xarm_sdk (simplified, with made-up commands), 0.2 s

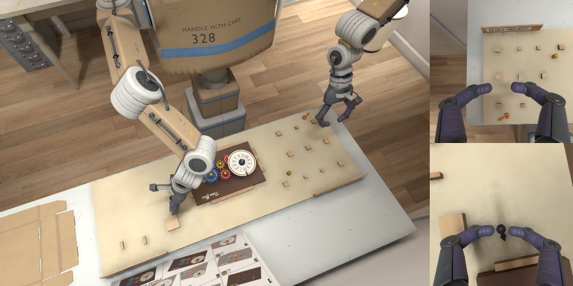R 463 -315 841, -8 -36 -93, -98 21 0, 22, tips 0 -20 130, 0 19 131. L 439 269 946, 44 1 -90, 1 -100 0, 30, tips 0 24 130, 0 -23 131. Base. Camera 704 -230 1651, -42 13 -90, 34 94 -2
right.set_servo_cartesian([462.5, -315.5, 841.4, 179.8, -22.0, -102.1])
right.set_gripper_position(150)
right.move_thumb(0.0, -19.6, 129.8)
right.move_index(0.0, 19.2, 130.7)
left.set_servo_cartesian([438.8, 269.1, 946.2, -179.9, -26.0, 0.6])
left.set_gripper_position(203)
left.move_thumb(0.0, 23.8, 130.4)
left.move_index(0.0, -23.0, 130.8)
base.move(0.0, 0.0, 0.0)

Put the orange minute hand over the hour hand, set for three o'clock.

right.set_servo_cartesian([462.6, -315.8, 836.6, 179.9, -21.9, -102.0])
right.set_gripper_position(105)
right.move_thumb(0.0, -17.3, 129.8)
right.move_index(0.0, 14.2, 130.7)
left.set_servo_cartesian([438.9, 269.1, 946.2, -179.8, -26.0, 0.6])
left.set_gripper_position(205)
left.move_thumb(0.0, 23.7, 130.4)
left.move_index(0.0, -23.3, 131.0)
